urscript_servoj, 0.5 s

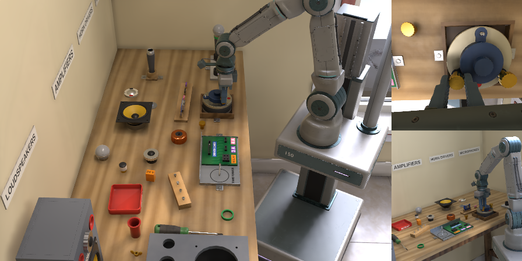R joints 93 8 19 125 -4 47 167, 157 -359 85, 0 -1 -100, -85 -53 0, 23. Torso joints 395. Base. Camera 1470 294 1153, -66 -39 -64, -51 86 0
servoj([1.6208, 0.1378, 0.3366, 2.1826, -0.0651, 0.8219, 2.9070])
rq_move(201)
set_torso([0.395])
set_base([0.000, 0.000, 0.0000])

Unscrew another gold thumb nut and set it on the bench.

servoj([1.7163, 0.1436, 0.4380, 2.1830, -0.0822, 0.8220, 2.5383])
rq_move(255)
